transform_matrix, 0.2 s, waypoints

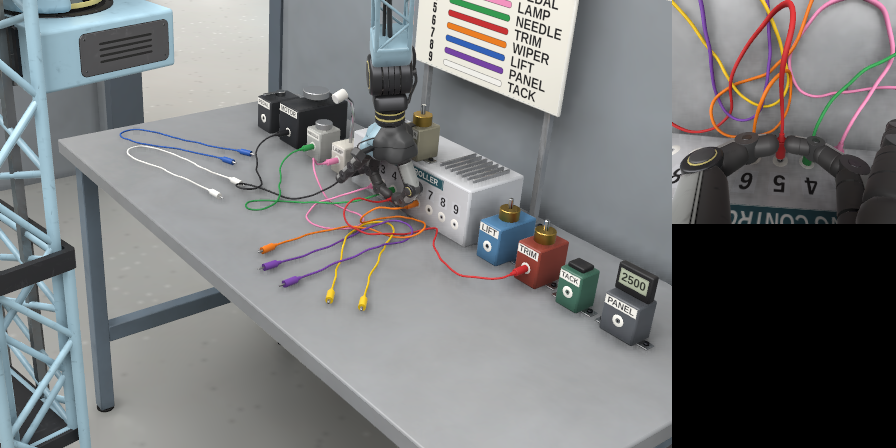R 768 -42 41, 11 -2 -99, 11 99 0, 6, tips 0 -18 157, 30 126 156, 0 11 160, -30 126 155. Camera -596 -1159 866, 65 61 -45, 70 -72 4
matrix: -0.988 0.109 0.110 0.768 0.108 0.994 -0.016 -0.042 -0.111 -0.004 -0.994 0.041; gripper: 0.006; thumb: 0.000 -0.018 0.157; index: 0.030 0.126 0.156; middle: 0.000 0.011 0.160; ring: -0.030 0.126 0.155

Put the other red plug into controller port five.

matrix: -0.988 0.108 0.111 0.772 0.107 0.994 -0.016 -0.042 -0.112 -0.004 -0.994 0.041; gripper: 0.000; thumb: 0.000 -0.006 0.151; index: 0.030 0.127 0.155; middle: 0.000 -0.011 0.144
